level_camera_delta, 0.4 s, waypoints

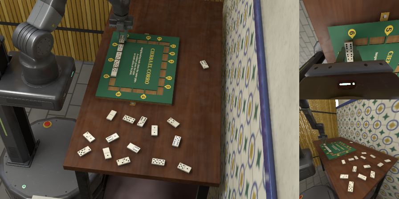R -114 1331 1575, 0 100 0, 99 0 -12, 23. Base. Camera 1373, 1 75 66, 100 -1 0

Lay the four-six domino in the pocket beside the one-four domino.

R500511501499502500492 B500500500
